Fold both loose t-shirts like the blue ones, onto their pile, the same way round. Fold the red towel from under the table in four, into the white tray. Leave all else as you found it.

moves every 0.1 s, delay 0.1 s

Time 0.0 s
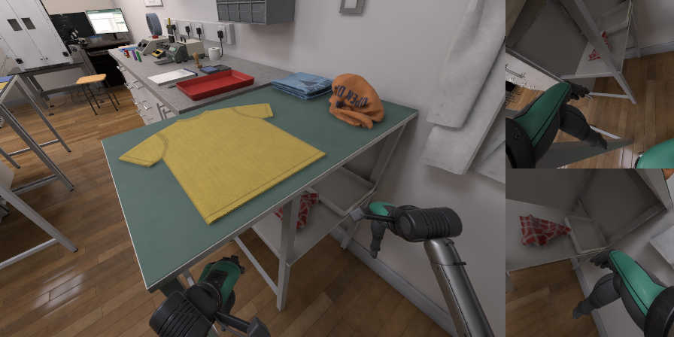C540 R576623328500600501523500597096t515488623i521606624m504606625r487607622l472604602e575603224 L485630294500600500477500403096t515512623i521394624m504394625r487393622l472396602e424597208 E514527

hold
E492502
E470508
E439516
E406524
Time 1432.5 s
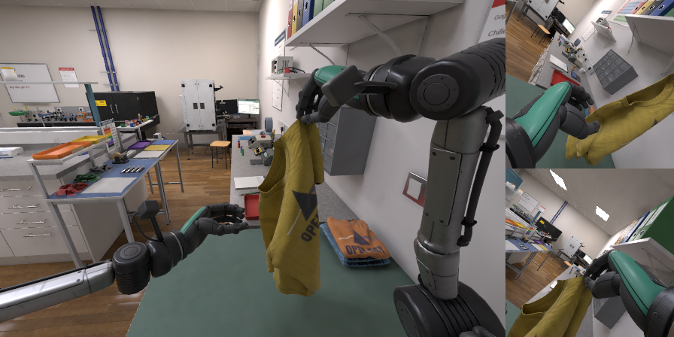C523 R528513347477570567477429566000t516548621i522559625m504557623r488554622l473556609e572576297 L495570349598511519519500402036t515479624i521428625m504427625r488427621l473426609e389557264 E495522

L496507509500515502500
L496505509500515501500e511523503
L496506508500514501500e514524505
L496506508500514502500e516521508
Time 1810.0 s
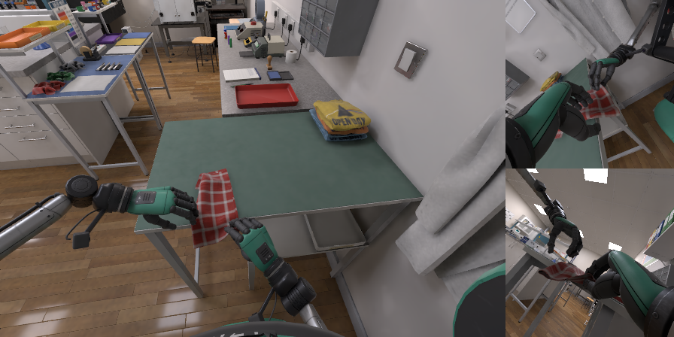C546 R490628317438541567472409530000t516543623i522555625m504554624r487549622l472551609e560599209 L457619317536593506408536484044t515483624i521423625m504424625r487424622l472422610e388571238 E492545

L490493493503489492500
L492500491504487490500
L493504490505487490500
L493505490505487490500
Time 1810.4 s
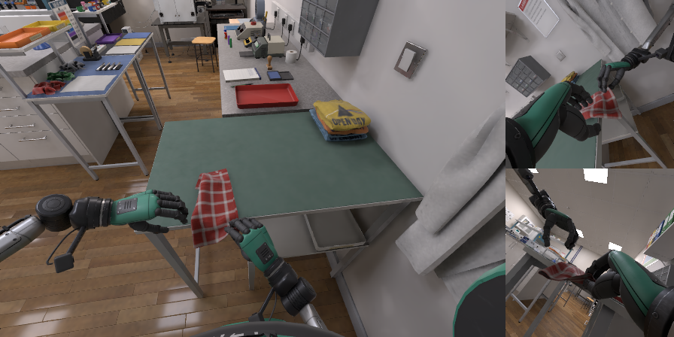C546 R490628317438541567472409530000t516543623i522555625m504554624r487549622l472551609e561599209 L453616314547586520419551471045t515483624i521423625m504423625r487423622l472421610e384566224 E492545

L493505490505486490500
L493505490505486490500
L493505490505487490500e514515465
L493505490505487490500e523523462
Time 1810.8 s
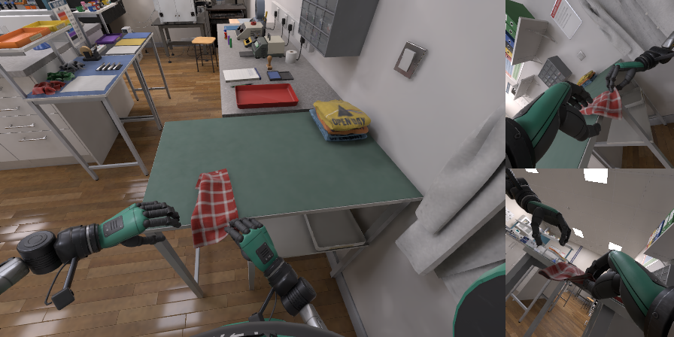C546 R490627317438541567472409530000t516543623i522555625m504554624r487549622l472551609e561599209 L450618311553578535433563461045t515483624i521423625m504423625r487423622l472421610e385566214 E492545

L493506490505486491500e531526460
L493506490505486491500e537526462
L497508490506488492500e542527467
L501509491508490493500
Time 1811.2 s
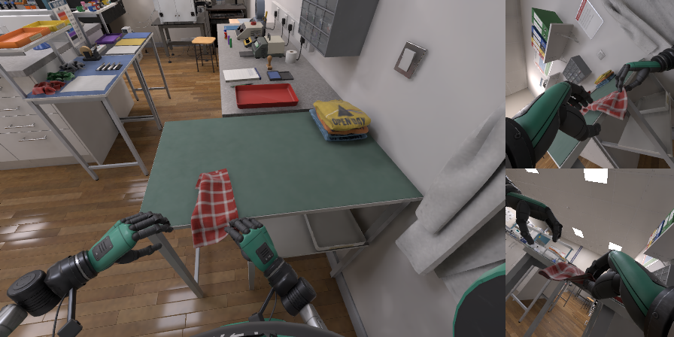C546 R490627317438541567472409530000t516543623i522555625m504554624r487549622l472551609e561599209 L447620306554565553453576455045t515483624i521423625m504423625r487423622l472421610e402580194 E492545

L503509492508490494500e544522479
L503509492508490494500e547520483
L504510492508491494500e545517487
L504510492508491493500
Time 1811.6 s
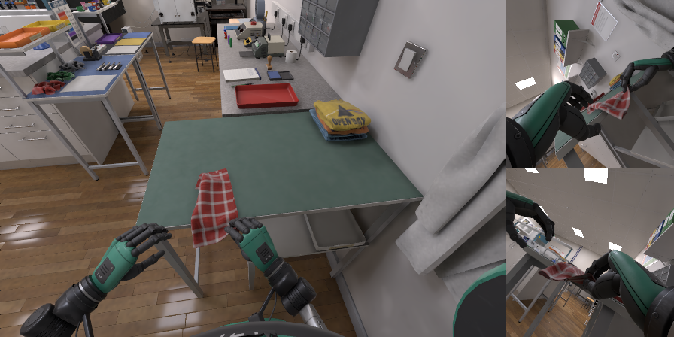C546 R490627317438541567472409530000t516543623i522555625m504554624r487549622l472551609e561599209 L448624303550552569467585459045t515483624i521423625m504423625r487423622l472421610e422588186 E492545

L503510493508490493500e543512495
L503509494508491494500e543511498
L503505496505495497500e527506500
hold
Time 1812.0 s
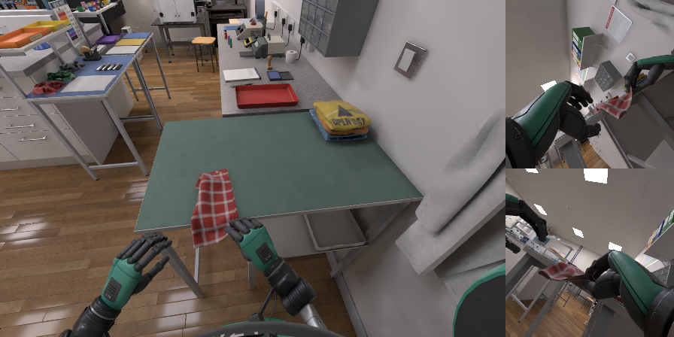C546 R490627317438541567472409530000t516543623i522555625m504554624r487549622l472551609e560599209 L449627301546541579479591465045t515483624i521423625m504423625r487423622l472421610e436592185 E492545

L500500500
hold
L500500501t500503500i500497500m500497500r500496500l500497500
L504502505t500508500i500492500m500491500r500491500l500491500
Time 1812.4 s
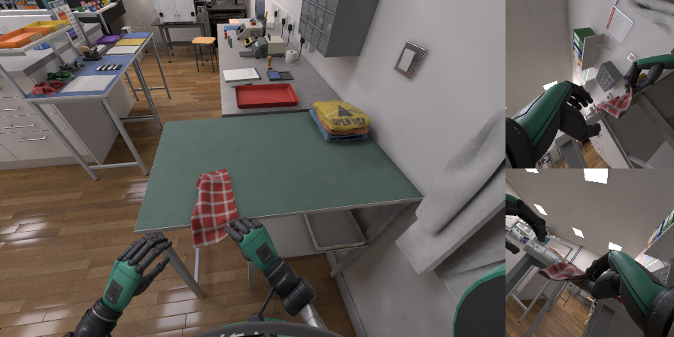C546 R490628317438541567472409530000t516543623i522555625m504554624r487549622l472551609e561599209 L449628301545541579479591465045t515483624i521423625m504423625r487423622l472421610e439593185 E492545

L507505509t500513500i500487500m500486500r500486500l501491499
L508505511t500512500i500489500r500489500l501493499
L508505512l500495499
L509506512
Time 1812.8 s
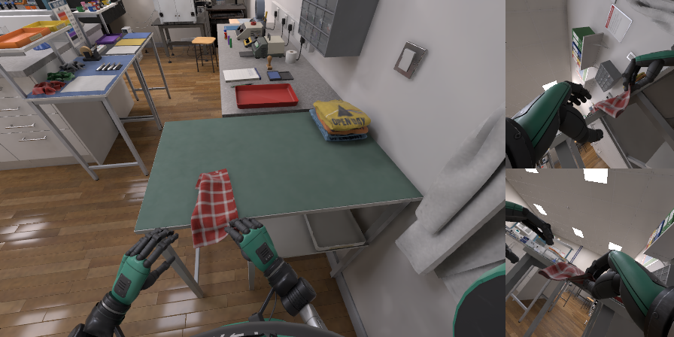C546 R490628317438541567472409530000t516543623i522555625m504554624r487549622l472551609e560599209 L452629305546541579479591465071t515496624i521410625m504410625r487409622l473410609e439595188 E492545

L509506511l500498499
L509505510
L509505511
L510503510
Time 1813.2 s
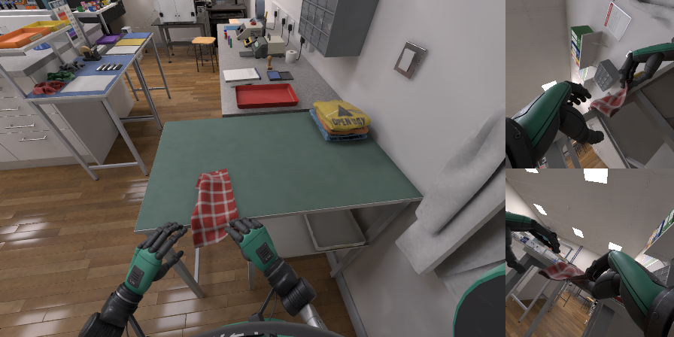C546 R490628317438541567472409530000t516543623i522555625m504554624r487549622l472551609e560599209 L456632310546541579479591465074t515498624i521409625m504409625r487409622l473410609e441598193 E492545

L511500508
L513500507
L513499507e502502504
L512499507
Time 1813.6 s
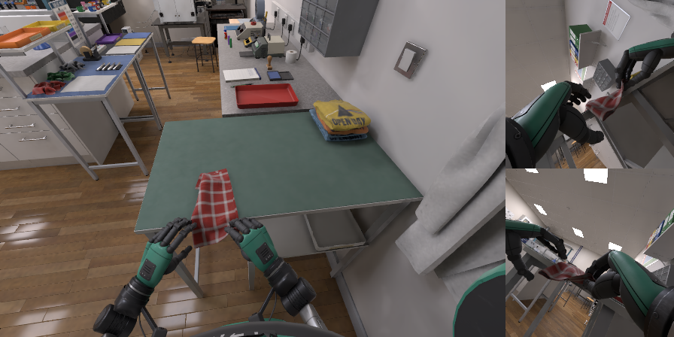C546 R490628317438541567472409530000t516543623i522555625m504554624r487549622l472551609e560599209 L461633313545541579479591465074t515498624i521409625m504409625r487409622l473410609e443599195 E492545

L512499507
L513500508
L512500507t500496500i500503500m500503500r500502500l499499500
L507498502t501495501i500504501m500501500r500507500l499500500
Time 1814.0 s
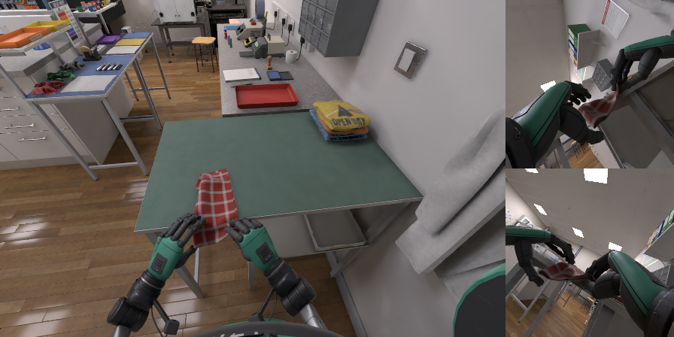C546 R490628317438541567472409530000t516543623i522555625m504554624r487549622l472551609e561599209 L467633317545541579479591465074t515498624i521409625m504409625r487409622l473410609e445600197 E492545

L502496498t500497500m500502500r500502500l499501500
L500497496t500499500r500505500l500504500
L499497496t500492500i500504500m500502500r500504500l500504500
L499497496t500499500i500500499m500502500r500502500l500502500
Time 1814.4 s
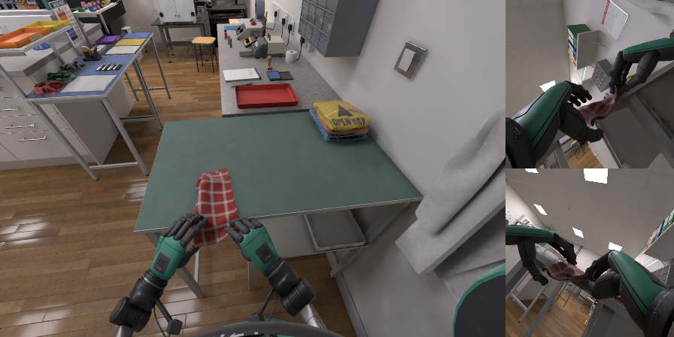C546 R490628317438541567472409530000t516543623i522555625m504554624r487549622l472551609e561599209 L468632316545541579479591465067t515494624i521413626m504411625r487414622l473413609e446600197 E492545

L499497497t500496500i500505500m500507500r500505500l500505500
L499497497t500496500i500504500m500505500r500505500l500505500
L499496496t500493500i500507500m500507500r500505500l500505500
L499496496t500496500m500505500r500505500l500505500
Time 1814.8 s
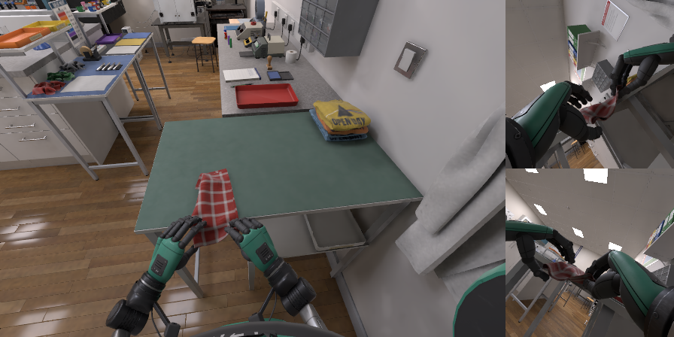C546 R490628317438541567472409530000t516543623i522555625m504554624r487549622l472551609e560599209 L467630314545541579479591465056t515488625i521418626m504417625r487420622l473419609e446599195 E492545

L500497496t500495500i500505500m500507500r500505500l500505500
L500497497i500505500r500505500l500505500
L499497497t500494500i500507500m500507500r500506500l500505500
L499497496t500494500r500506500l500505500
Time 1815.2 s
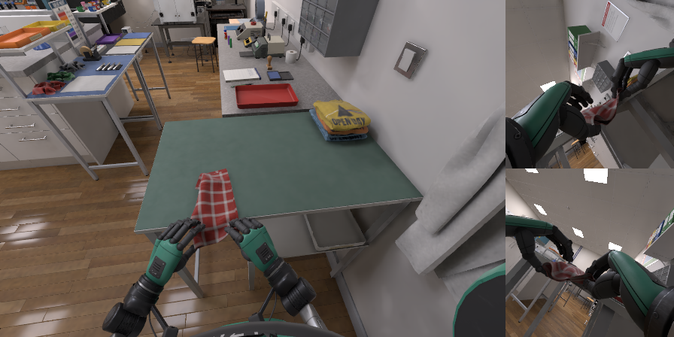C546 R490628317438541567472409530000t516543623i522555625m504554624r487549622l472551609e560599209 L467629313545541579479591465043t515483625i521425625m504425625r487426622l473425609e446598193 E492545

L500497496t500494500i500505500m500507500r500506500l500505500
L500497496t500495500i500505500r500506500l500505500
L499496497t500495500i500505500m500505500l500504500
Lt500495500i500505500m500504500
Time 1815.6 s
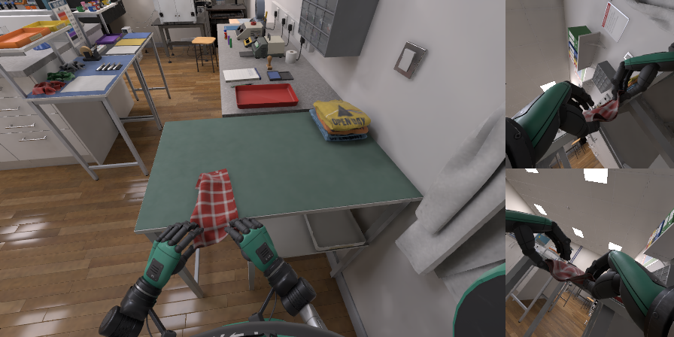C546 R490628317438541567472409530000t516543623i522555625m504554624r487549622l472551609e560599209 L467627311545541579479591465029t515476625i521432625m504432625r487434622l473431609e446597191 E492545

Lt500496499i500502500m500501500r500504500l500504500
Lt501490498i500505499m500503499r500505500l500505500
Lt500498500i500501500m500501500r500502500l500502500
Lt500495499i500503499m500502499r500503500l500503500
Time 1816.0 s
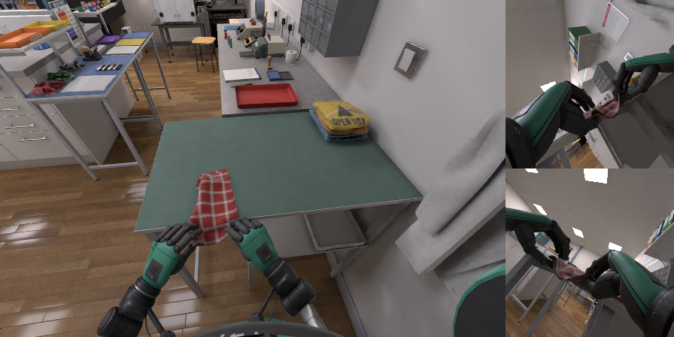C546 R490628317438541567472409530000t516543623i522555625m504554624r487549622l472551609e560599209 L467627311545541579479591465017t516468624i521437625m504435625r487438622l473436609e446597191 E492545

Lt499503501i500498501m500500501r500497500l500496500
Li500499500
hold
Lr500498500l500499500
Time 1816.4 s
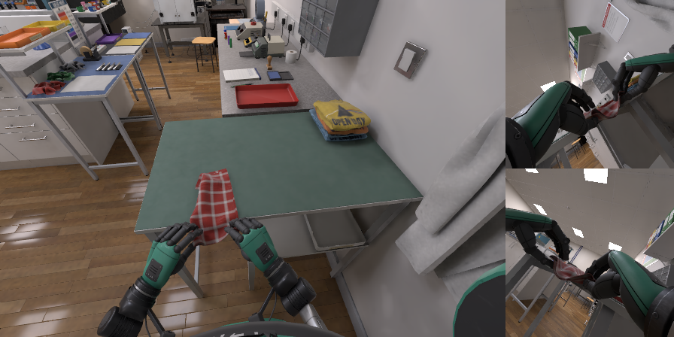C546 R490628317438541567472409530000t516543623i522555625m504554624r487549622l472551609e560599209 L467627311545541579479591465019t515470624i521436625m504436626r487436622l473433609e446597191 E492545

hold
Lt500498499m500501499r500503500l500504500
L500500499t500493499i500502500m500503499r500506500l500507500
Lt500497500i500503500m500504500r500503500l500503500
L500500499t500496499i500501500m500501500r500503500l500503500
Lt500501500m500501500r500499500l500499500
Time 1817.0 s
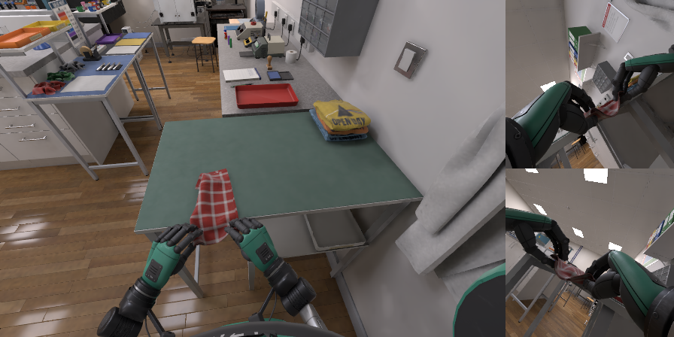C546 R490628317438541567472409530000t516543623i522555625m504554624r487549622l472551609e560599209 L467627311545541579479591465013t515466624i521438625m504438625r487440622l472438609e446597190 E492545

Lt500499500i500501500m500501500r500502500l500502500
Lt501493498i500504499m500503499r500504500l500503500
L500501500t500499501i500503500m500502500r500501500l500501500
Lt500498500i500501500r500503500l500503500
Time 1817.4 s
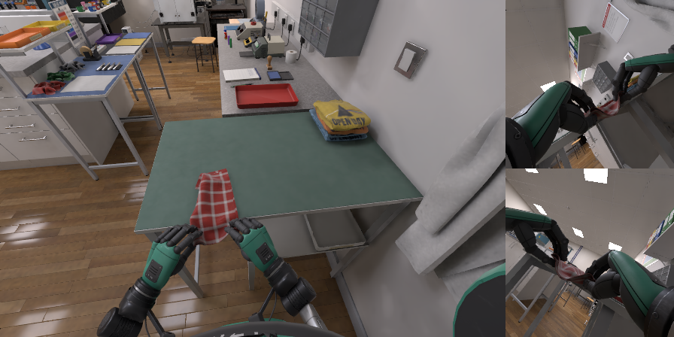C546 R490628317438541567472409530000t516543623i522555625m504554624r487549622l472551609e560599209 L467627311545541579479591465007t516462623i521440625m504441625r487442622l472440609e446597190 E492545

Lt500493498i500504499m500503499
Lt502484494i500508497m500505498r500504500l500503500
L500500499t502485494i500508497m500505498l500502500
Lt502486494i500508497m500505498e497499499
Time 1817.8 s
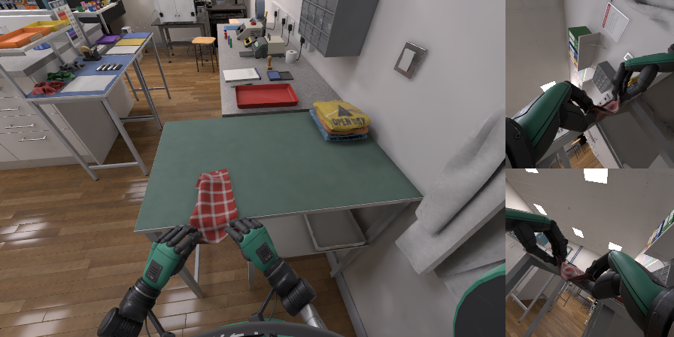C546 R490628317438541567472409530000t516543623i522555625m504554624r487549622l472551609e560599209 L467627310545541579479591465001t516458622i521443624m504443624r487445622l472443609e446597190 E492545

Lt502480491i499511496m500506498
L500500499
Lt503479490m500507497l500501500
Lt503479490i500513495r500501500
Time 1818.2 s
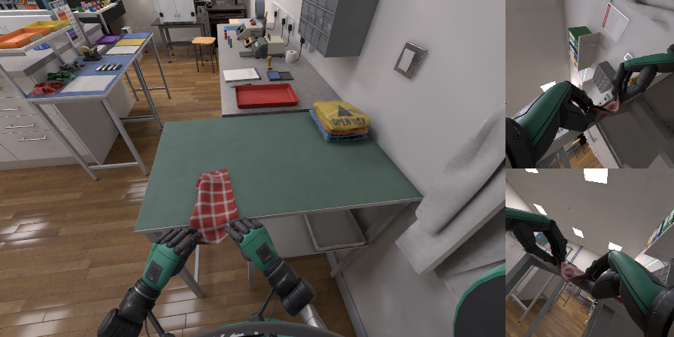C546 R490628317438541567472409530000t516543623i522555625m504554624r487549622l472551609e560599209 L467628310546541579479591465000t515458622i521443624m504443625r487446622l472444609e445597190 E492545

Ll500501500
Li499513495m501507497l500501500
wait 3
R501495501498497498500 L499495502498502501500
R502490502497495497500 L497489503496504502500
R503488502496494496500 L497487503495505503500
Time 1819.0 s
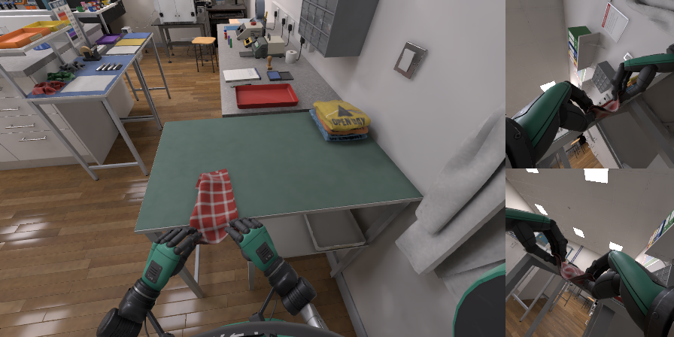C546 R490627317437542565470409530000t516543623i522555625m504553624r487549622l472551609e563599210 L467627310546542578478591464000t515458622i520443624m504443624r487447622l472445609e444597190 E492545

R503488503496495496500e534501514 L497487504495504503500
R502486505495496495500e535500518 L498485507494503503500
R501484507495497494500e536498523 L499484509494503504500
R501483508495498494500 L500483511494502505500
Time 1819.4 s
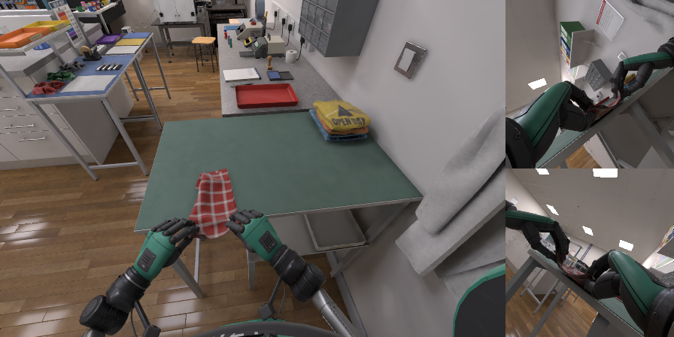C546 R491621318436552556461415534000t516543623i522555625m504553624r487549622l472551609e580599219 L465620313549552571471586458000t515458622i520443624m504443624r487447622l472445609e430594191 E492545

R501484508495498494500 L500484511493502505500
R501483508495498494500 L500484511493502505500e453487517
R502484507495498494500 L499485511494502505500e452483521
R502491505496499496500 L499490507496502503500e471488514
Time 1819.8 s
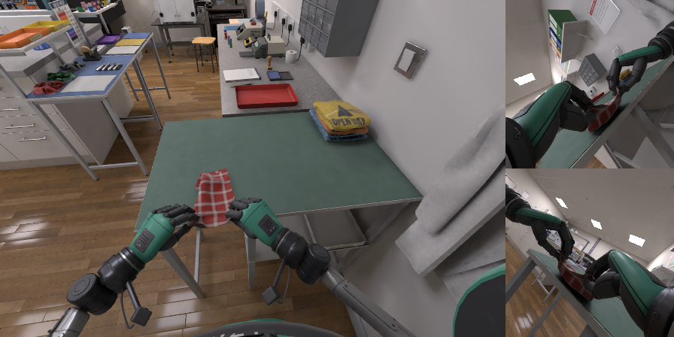C546 R491614321439561551453420538000t516543623i522555625m504553624r487549622l472551609e594596232 L465615317547561564464579451000t515458622i520443624m504443624r487447622l472445609e416591195 E492545

Le491496505
hold
hold
hold
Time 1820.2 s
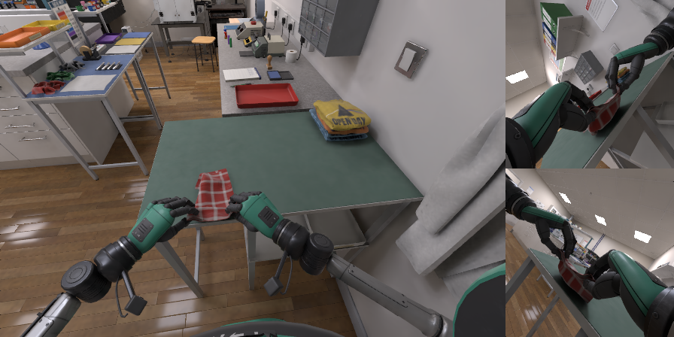C546 R491612322441565548450424541000t516543623i522555625m504553624r487549622l472551609e601592241 L465612318546564561461576449000t515458622i520443624m504443624r487447622l472445609e408587199 E492545

hold
hold
R500501501
L500500500
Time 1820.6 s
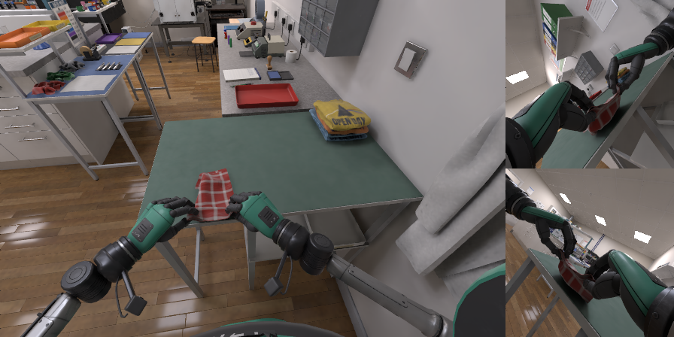C546 R491612322441564548450424541000t516543623i522555625m504553624r487549622l472551609e601592241 L465612318546564561461577449000t515458622i520443624m504443624r487447622l472445609e408588199 E492545

hold
hold
hold
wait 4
Le505502498
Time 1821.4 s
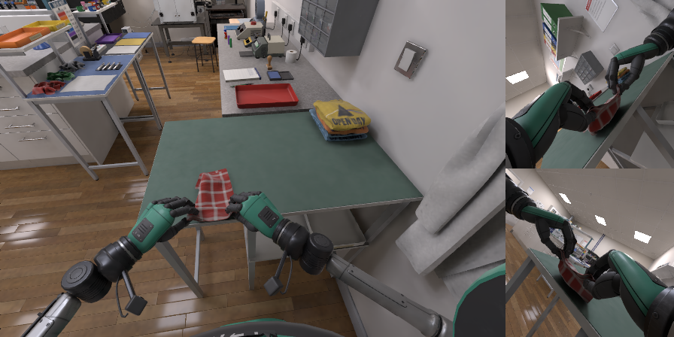C546 R491613322441564548450424541000t516543623i522555625m504553624r487549622l472551609e601592241 L465612318546564561461577449000t515458622i520443624m504443624r487447622l472445609e408588199 E492545

Le515507495
Le523512493
Le528513493
Le531513494
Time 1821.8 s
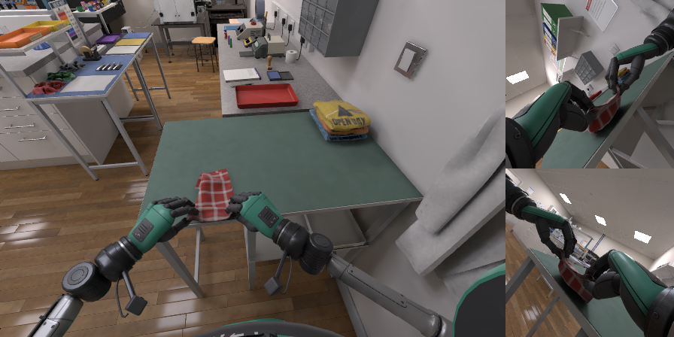C546 R491613322441564548450424541000t516543623i522555625m504553624r487549622l472551609e601592241 L465612319546564561461577449000t515458622i520443624m504443624r487447622l472445609e417592197 E492545

Le534513495
L499500501e535512497
L499500501e524507499
Le509502500
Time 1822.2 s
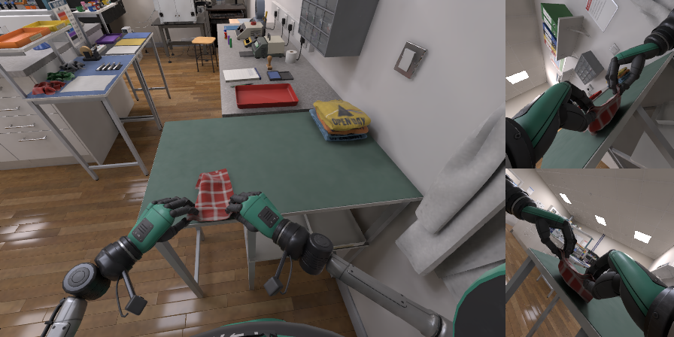C546 R491613322441564548450423541000t516543623i522555625m504553624r487549622l472551609e601592241 L465612319546564561461577449000t515458622i520443624m504443624r487447622l472445609e429596195 E492545

hold
R500499500
hold
R500500500501499500500
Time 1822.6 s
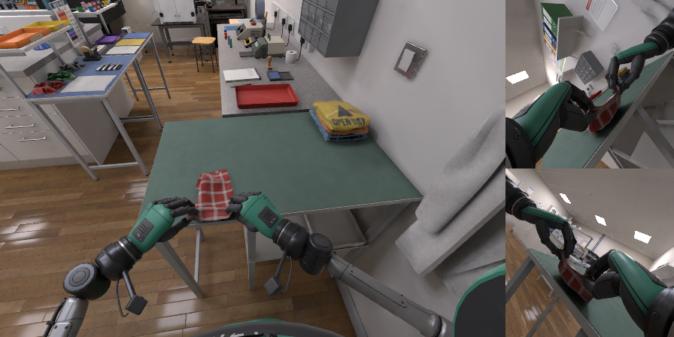C546 R491613322441564548450424541000t516543623i522555625m504553624r487549622l472551609e601592241 L465613319546564561461577449000t515458622i520443624m504443624r487447622l472445609e431597196 E492545

R501500500502497502500
R501500500502496504500
R501500500503496504500
R501501500503496504500
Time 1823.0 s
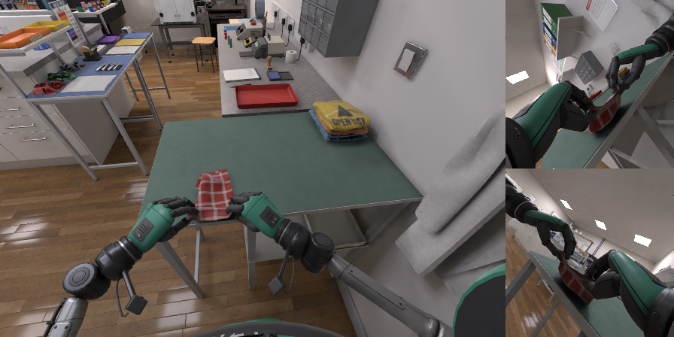C546 R491613322436561547451421536000t516543623i522555625m504553624r487549622l472551609e599594238 L465613319546564561461577449000t515458622i520443624m504443624r487447622l472445609e431597196 E492545

R501501500503495504500
R501501500503496504500
hold
R500500500500499501500
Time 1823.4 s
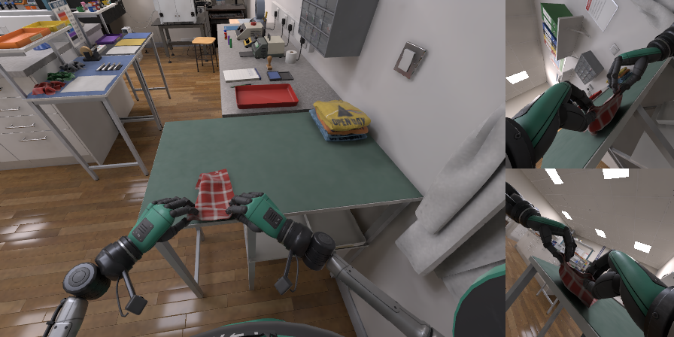C546 R492613322430555546454416530000t516543623i522555625m504553624r487549622l472551609e594596234 L465613319546564561461577449000t515458622i520443624m504444624r487447622l472445609e431597196 E492545

hold
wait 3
R500499499
hold
hold
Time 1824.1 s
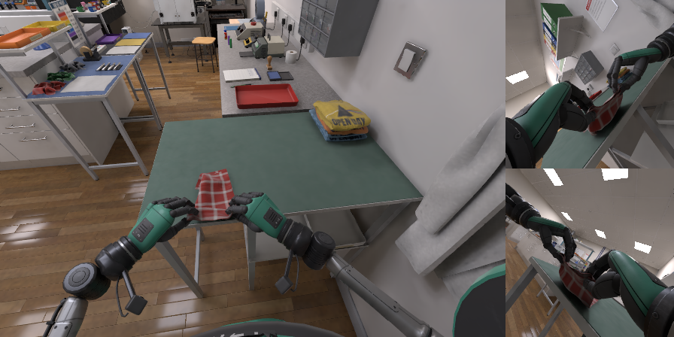C546 R491613322430555546454416530000t516543623i522555625m504553624r487549622l472551609e594596234 L465613319546564561461577449000t515458622i520443624m504444624r487447622l472445609e431597196 E492545

hold
Re497502496
Re491505491
R500499500e486506487
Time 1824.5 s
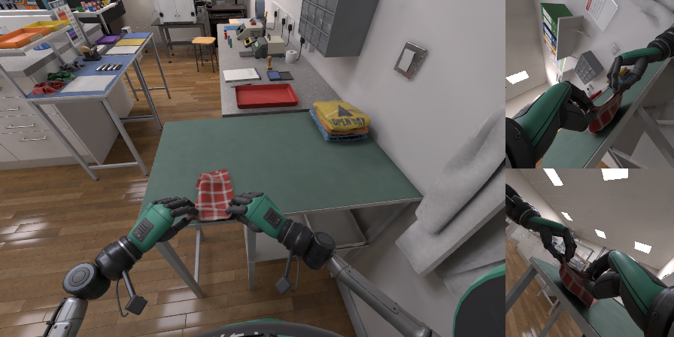C546 R491613322430555545454416530000t516543623i522555625m504553624r487549622l472551609e592597232 L465612319546564561461577449000t515458622i520443624m504444624r487447622l472445609e431597195 E492545

Re482506486
Re479506484
Re476506483
Re477505485
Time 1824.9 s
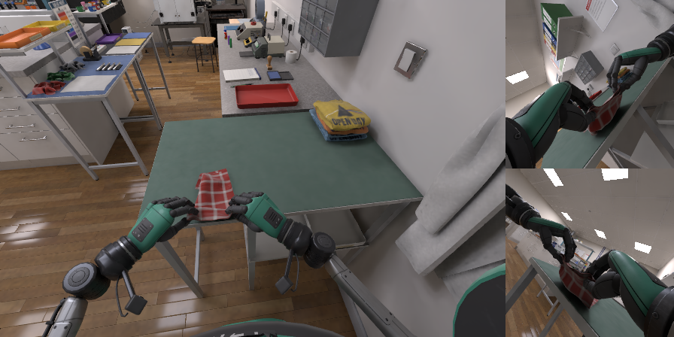C546 R492613322430555546454416530000t516543623i522555625m504553624r487549622l472551609e586599227 L465613319546564561461577449000t515458622i520443624m504444624r487447622l472445609e431597196 E492545

R500500500
hold
hold
R501493506498502497500 L502493505499499501500
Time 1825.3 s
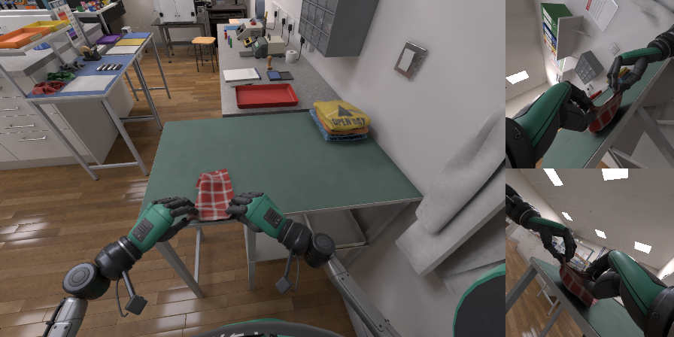C546 R492613322430555546454416530000t516543623i522555625m504553624r487549622l472551609e580600223 L465613319546564561461577449000t515458622i520443624m504444624r487447622l472445609e431597196 E492545

R501487512496503494500 L503487511497498502500
R502484514495504493500e532492532 L503485514496498503500
R502483513495504493500e507499516 L503485515496498503500
R501483513495504494500 L503485513496498503500
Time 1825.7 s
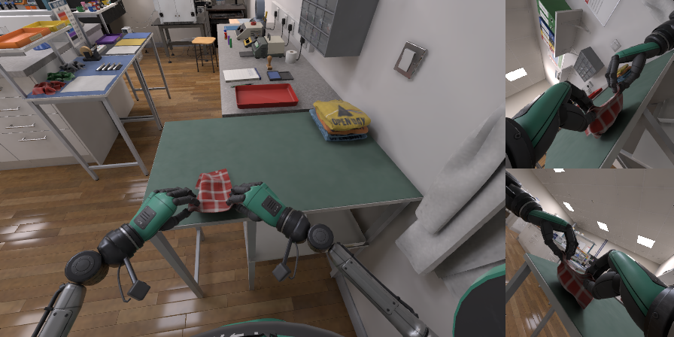C546 R492608326437563545449422536000t516543623i522555625m504553624r487549622l472551609e589598233 L466608323543569559460573445000t515458622i520443624m504444624r487447622l472445609e426597199 E492545

R501485513495504493500 L502484512496498503500
R502485513495504493500 L502485512496499502500
R503486514495505493500 L503486513497499502500
R502492509 L502491509498499502500
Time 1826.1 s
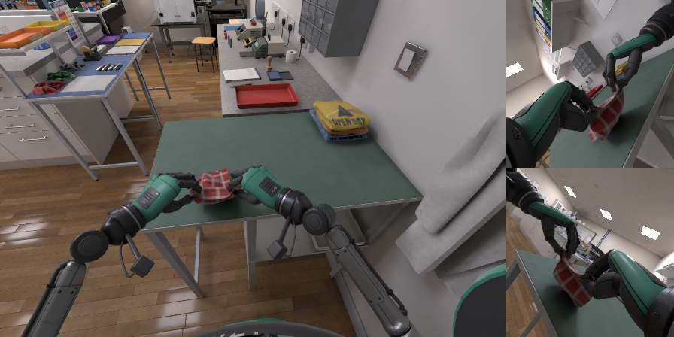C546 R493601332446572543444431545000t516543623i522555625m504553624r487549622l472551609e579602233 L467601329539573556458568440000t515458622i520443624m504444624r487447622l472445609e424599207 E492545

R501497503
hold
hold
hold
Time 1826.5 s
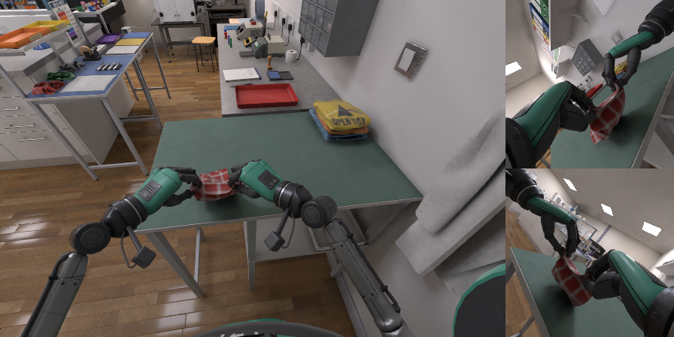C546 R493600334448574543443433547000t516543623i522555625m504553624r487549622l472551609e574604233 L467600330537575555458567439000t515458622i520443624m504443624r487447622l472445609e424600210 E492545

hold
R503492508499501499500 L502492508500498500500
R505484515499502499500e498502516 L504483515500497500500
R506480518500503500500e503500521 L505480518500497500500
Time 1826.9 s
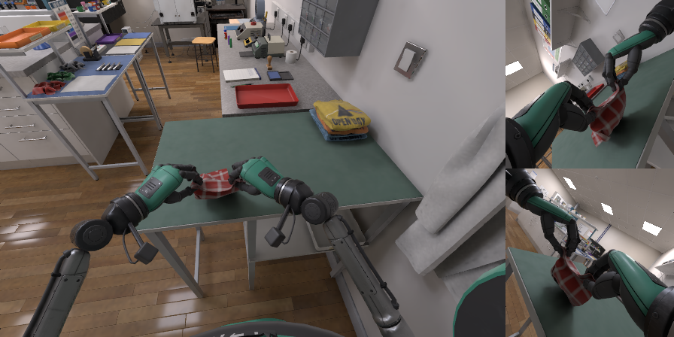C546 R494597336449575543443433548000t516543623i522555625m504553624r487549622l472551609e573604235 L468597333536574556459567438000t515458622i520443624m504443624r487447622l472445609e426600211 E492545

R507480519500503500500e501500520 L506480518
R507480518500503500500e496501519 L506480517500498500500
R506480518500503500500 L505480517500497500500
R505480518501503500500 L505480517500497500500
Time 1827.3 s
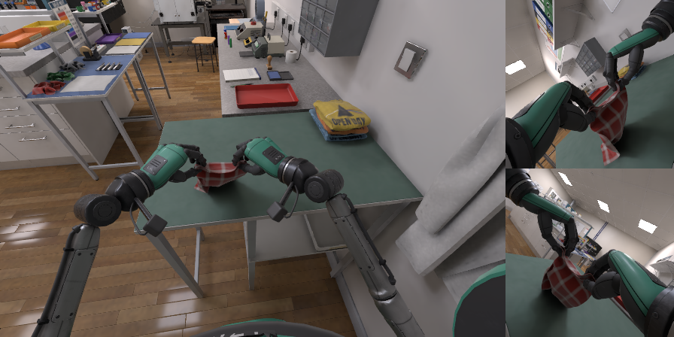C546 R497588345451575545446433551000t516543623i522555625m504554624r487549622l472551609e572604246 L471588341534574557462567436000t515458622i520443624m504443625r487447622l472445609e431603224 E492545

R506480518501503500500e500497521 L505480518500497500500e504499525
R506481517500503500500e506495524 L505481518500497501500e497497525
R506481518500503500500e504495523 L505481518501497501500e500497525
R505483519501503500500 L504482519501497500500e504497524
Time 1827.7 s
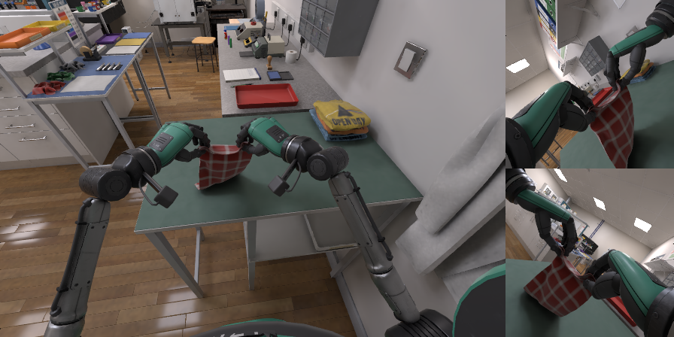C546 R499581352453574547448433553000t516543623i522555626m504554624r487549622l472551609e573603253 L473581348532575559464567435000t515458622i520443624m504443625r487447622l472445609e432603233 E492545

R505484520 L504484519501498499500e499495524
R505485521501502501500 L503485520501498499500e494493524
R504485521501502501500 L503486521502498500500t503478490e496493524
R504485521501502501500 L503485521502498500500e496491523
